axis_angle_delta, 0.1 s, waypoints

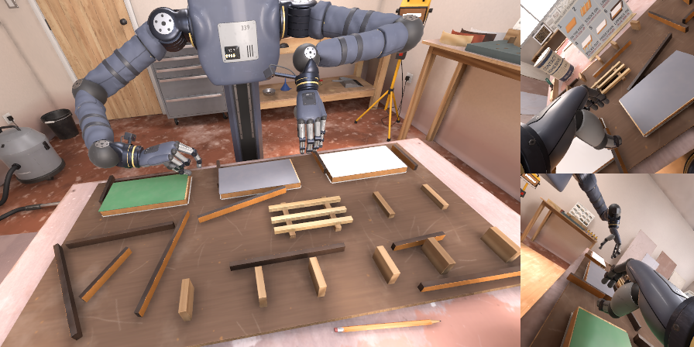R 430 -192 73, 0 62 -78, 0 78 62, 30, tips 15 24 124, 24 69 125, 6 70 125, -10 40 66, -22 39 59. L 442 134 120, 0 -1 -100, -99 13 0, 70, tips 15 -5 124, 21 -89 125, 4 -90 125, -12 -90 121, -27 -90 109. Base. Camera 1009 -45 482, -78 7 -63, 14 99 -6

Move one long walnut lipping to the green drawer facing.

right position: 0.0 0.0 0.0; rotation: -1.00 0.00 0.00 12.7; gripper: 3.1; thumb: 0.0 -0.1 0.0; index: 0.0 0.1 0.0; middle: 0.0 0.1 0.0; ring: 0.0 0.0 0.0; little: 0.0 0.0 0.0
left position: 0.4 4.1 0.6; rotation: -0.09 -0.87 0.49 0.1; gripper: 7.0; thumb: 0.0 -0.1 0.0; index: 0.0 0.0 0.0; middle: 0.0 0.0 0.0; ring: 0.0 0.0 0.0; little: -0.1 -0.1 0.0
base: 0.0 0.0 0.0
